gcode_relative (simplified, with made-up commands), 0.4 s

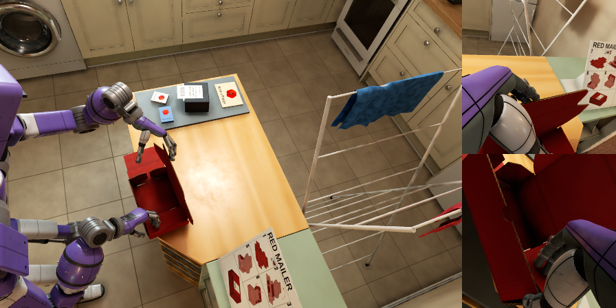R 431 -115 874, 32 -26 -91, 79 60 11, 38, tips 15 21 124, 20 76 125, 4 72 125, -12 73 122. L 514 31 1087, -18 -71 -68, -98 9 17, 92, tips 15 7 125, 21 -100 125, 4 -100 125, -13 -101 122. Base. Camera 486 -489 1986, 26 45 -86, 94 -33 11

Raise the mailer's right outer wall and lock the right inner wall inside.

T1 G91 G1 X-0.8 Y-10.9 Z-1.1 A1.7 B1.4 C11.3 S64.2
T1 M100 (thumb) -0.1 -9.9 0.0
T1 M100 (index) 0.6 15.2 -0.9
T1 M100 (middle) 0.0 13.7 0.1
T1 M100 (ring) 0.0 10.4 0.0
T2 G91 G1 X0.0 Y0.0 Z0.0 A0.0 B0.0 C0.0 S91.9
